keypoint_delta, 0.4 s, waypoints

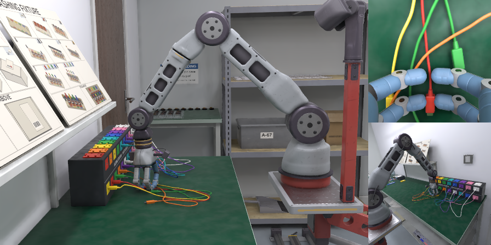R -137 476 1422, 6 100 -2, -26 0 -97, 5, tips 18 -11 131, 18 10 130, -18 13 131, -18 -12 131. Base. Camera 476, 0 17 99, 100 2 0

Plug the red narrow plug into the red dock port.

R503506498490501499492501508t500505500i500496500m500499499r500502500 B500500500
